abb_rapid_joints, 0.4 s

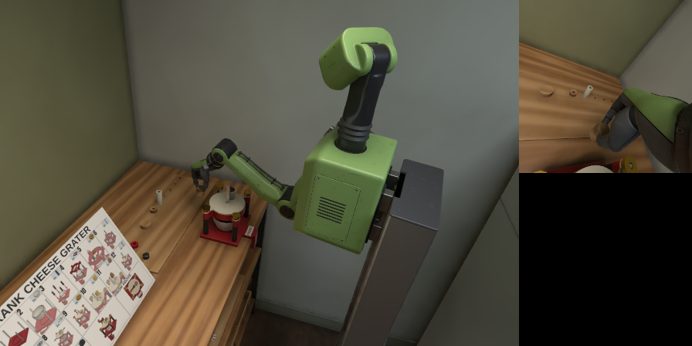R joints 20 10 100 -85 19, 577 -238 1012, 0 3 -100, 95 -33 -1, 10, tips 15 30 124, 16 63 125, 7 45 63, -10 42 56. Torso joints 853. Base. Camera -36 720 1849, 31 -77 -56, -90 -42 9
MoveAbsJ [20.0,10.0,100.0,-84.9,19.2], vmax, fine, tool0;
g_MoveTo 9.5;
Set_thumb [15.3,29.5,123.8];
Set_index [16.0,63.2,125.3];
Set_middle [6.6,44.9,63.3];
Set_ring [-10.1,42.2,55.7];
Set_torso [852.8];
Set_base [0.0,0.0,0.0];

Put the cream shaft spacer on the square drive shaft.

MoveAbsJ [18.3,12.2,106.3,-90.0,22.7], vmax, fine, tool0;
g_MoveTo 0.0;
Set_thumb [17.3,40.5,121.8];
Set_index [17.4,52.3,122.2];
Set_middle [6.6,44.9,62.3];
Set_ring [-10.0,43.2,55.7];
